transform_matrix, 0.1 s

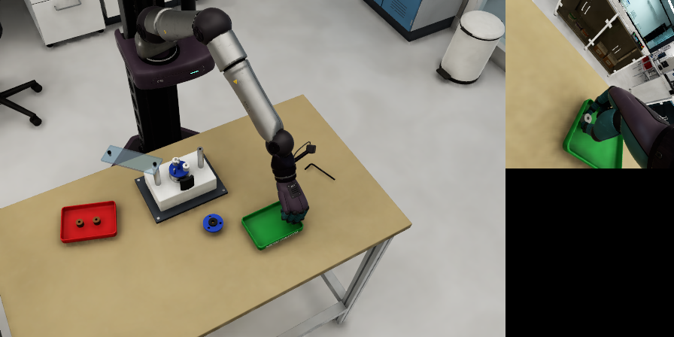R 747 153 22, 1 -14 -99, 99 13 -1, 4, tips 15 33 124, 15 61 125, 6 44 71, -10 40 62, -21 39 56. Base. Camera 1347 -325 1255, -52 29 -80, 43 90 5
matrix: -0.129 0.992 0.013 0.747 0.982 0.129 -0.138 0.153 -0.138 -0.005 -0.990 0.022; gripper: 0.004; thumb: 0.015 0.033 0.124; index: 0.015 0.061 0.125; middle: 0.006 0.044 0.071; ring: -0.010 0.040 0.062; little: -0.021 0.039 0.056
base: 0.000 0.000 0.000

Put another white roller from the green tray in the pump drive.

matrix: -0.129 0.992 0.013 0.747 0.982 0.129 -0.137 0.153 -0.138 -0.005 -0.990 0.047; gripper: 0.000; thumb: 0.017 0.053 0.117; index: 0.018 0.042 0.118; middle: 0.006 0.044 0.068; ring: -0.010 0.040 0.060; little: -0.021 0.039 0.054
